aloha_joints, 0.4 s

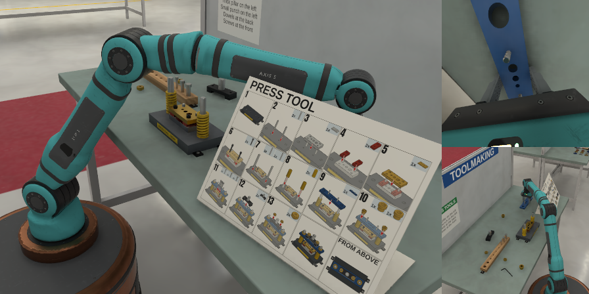R joints 74 30 67 0 83 39, 309 -853 884, 0 0 -100, 92 -39 0, 56. Base. Camera -568 -1053 1418, 74 47 -48, 54 -84 3
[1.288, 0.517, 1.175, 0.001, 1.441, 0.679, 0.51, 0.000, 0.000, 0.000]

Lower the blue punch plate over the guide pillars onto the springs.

[1.287, 0.507, 1.151, 0.001, 1.476, 0.653, 0.41, 0.000, 0.000, 0.000]
